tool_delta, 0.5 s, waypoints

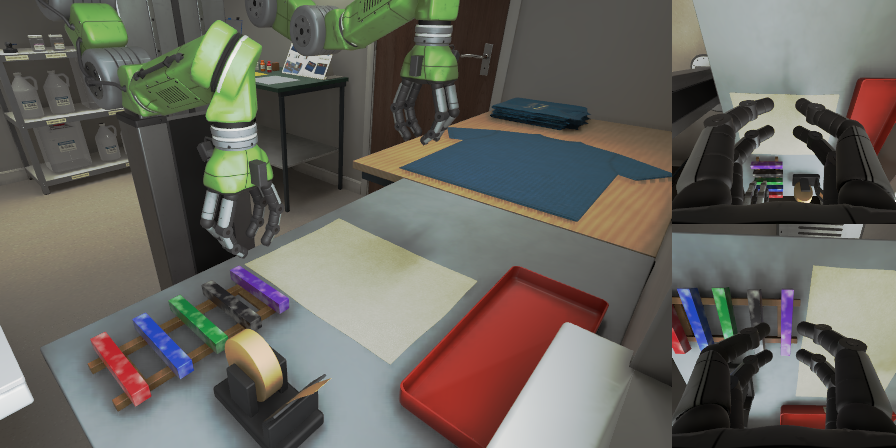R -134 312 521, 0 100 0, 64 0 77, 29, tips 18 -23 147, 18 22 147, -18 22 147, -18 -22 147. L 160 198 719, 0 100 0, 72 0 -70, 23, tips 18 20 147, 18 -19 146, -18 -19 146, -18 19 146. Base. Camera 425, 1 48 88, 100 -1 0

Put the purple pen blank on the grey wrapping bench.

R496500502500500500499t500500500i500500500m500500500r500500500 L500505502500500500501t500500500i500500500m500500500r500501500
